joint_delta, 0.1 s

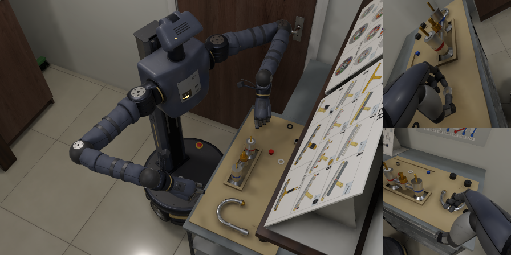R joints 98 86 -92 108 122 -58 1, 457 -310 142, -20 45 -87, 91 41 0, 52, tips 15 13 124, 24 81 125, 6 80 125, -10 40 66, -21 40 59. L joints 88 71 -96 139 70 -51 24, 385 160 43, -1 0 -100, -64 77 0, 8, tips 18 -30 106, 18 -62 108, 6 -44 67, -10 -41 60, -22 -41 54. Torso joints 621. Base. Camera 1143 -833 1556, -49 40 -77, 69 73 -7

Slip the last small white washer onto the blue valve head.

R499500500499501500499501t500500500i500500500m500500500r500500499l500500500 L556441553487569434543492t500497499i500505498m500500501r500500500l501501501
